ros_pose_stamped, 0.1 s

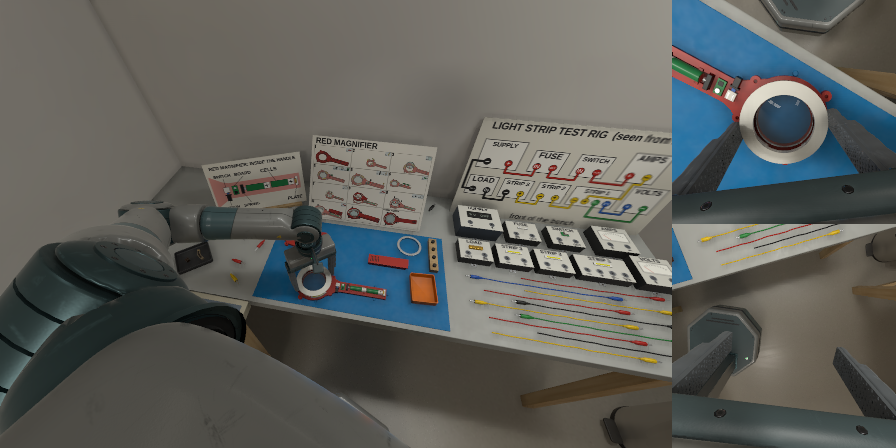R 449 -426 431, 0 0 -100, 0 -100 0, 128. L 405 312 33, 0 0 -100, -87 49 0, 108. Base. Head 33 50. Camera 118 42 756, 54 35 -77, 55 -84 0
right_pose: {position: {x: 0.4491, y: -0.4262, z: 0.4305}, orientation: {x: -1.000, y: 0.000, z: 0.001, w: 0.001}}
right_gripper: {position: 0.1280}
left_pose: {position: {x: 0.4046, y: 0.3125, z: 0.0326}, orientation: {x: 0.504, y: -0.864, z: 0.000, w: 0.001}}
left_gripper: {position: 0.1075}
base: {forward: 0.0000, left: 0.0000, turn_left: 0.000}
head: {pan: 0.580, tilt: 0.872}

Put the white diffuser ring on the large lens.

right_pose: {position: {x: 0.4494, y: -0.4262, z: 0.4304}, orientation: {x: -1.000, y: 0.000, z: 0.001, w: 0.001}}
left_pose: {position: {x: 0.4042, y: 0.3126, z: 0.0299}, orientation: {x: 0.504, y: -0.864, z: 0.000, w: 0.001}}
left_gripper: {position: 0.1042}
head: {pan: 0.578, tilt: 0.872}
